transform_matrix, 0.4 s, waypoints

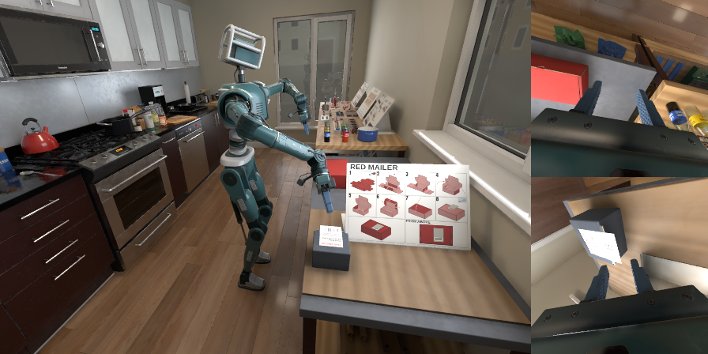R 480 -552 132, 26 -62 -74, 1 77 -64, 38. L 373 236 224, 22 1 -98, 1 100 1, 59. Base. Camera 415 -1383 648, -19 89 -42, 98 18 -6
right matrix: -0.966 0.013 0.258 0.480 -0.155 0.770 -0.619 -0.552 -0.207 -0.638 -0.742 0.132; gripper: 0.038
left matrix: -0.975 0.009 0.221 0.373 0.010 1.000 0.007 0.236 -0.221 0.009 -0.975 0.224; gripper: 0.059
base: 0.000 0.000 0.000

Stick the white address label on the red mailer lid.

right matrix: -0.970 0.020 0.241 0.485 -0.153 0.720 -0.677 -0.580 -0.187 -0.694 -0.696 0.133
left matrix: -0.975 0.010 0.220 0.373 0.011 1.000 0.007 0.236 -0.220 0.010 -0.975 0.223
